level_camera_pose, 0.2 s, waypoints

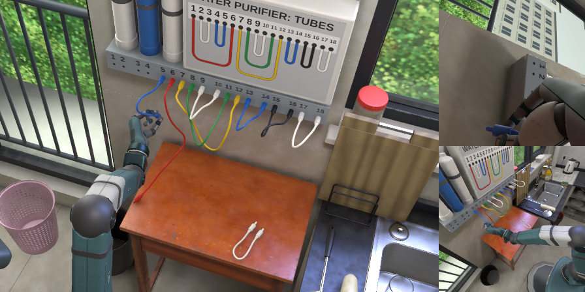R -138 1315 1180, 65 14 75, -61 -49 62, 2, tips 15 35 124, 16 58 125, 6 45 63. Base. Camera 1649, 3 78 63, 100 -4 0
R466829545565514575439451562002t500500500i500500500m500500500 B500500500

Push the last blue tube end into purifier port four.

R461824545564498577434446553000t503524490i504476489
